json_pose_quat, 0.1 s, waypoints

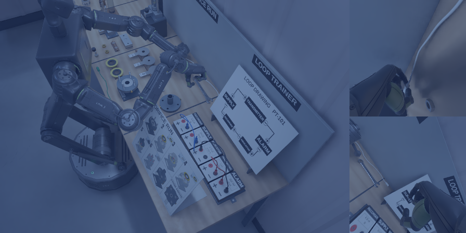R 611 -197 289, 22 -26 -94, 86 50 6, 16, tips 17 25 106, 17 69 108, 6 44 74, -10 40 66, -22 40 59. L 580 288 25, -41 58 -70, -79 -62 -6, 3, tips 18 -34 106, 19 -59 106, 7 -45 62, -10 -43 55, -22 -42 51. Base. Camera 412 -1055 1294, 6 56 -82, 99 -11 -1
{"right": {"position": [0.611, -0.197, 0.289], "rotation": [0.160, 0.494, 0.853, -0.058], "gripper": 0.016, "thumb": [0.017, 0.025, 0.106], "index": [0.017, 0.069, 0.108], "middle": [0.006, 0.044, 0.074], "ring": [-0.010, 0.040, 0.066], "little": [-0.022, 0.040, 0.059]}, "left": {"position": [0.580, 0.288, 0.025], "rotation": [0.191, -0.835, 0.394, 0.334], "gripper": 0.003, "thumb": [0.018, -0.034, 0.106], "index": [0.019, -0.059, 0.106], "middle": [0.007, -0.045, 0.062], "ring": [-0.010, -0.043, 0.055], "little": [-0.022, -0.042, 0.051]}, "base": [0.000, 0.000, 0.000]}

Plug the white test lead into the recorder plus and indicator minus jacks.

{"right": {"rotation": [0.156, 0.494, 0.854, -0.054], "gripper": 0.017, "middle": [0.007, 0.044, 0.073], "little": [-0.021, 0.039, 0.059]}, "left": {"position": [0.588, 0.268, 0.068], "rotation": [0.172, -0.848, 0.434, 0.252], "gripper": 0.000, "thumb": [0.018, -0.040, 0.102], "index": [0.020, -0.053, 0.104], "ring": [-0.010, -0.042, 0.056]}, "base": [0.000, 0.001, 0.000]}
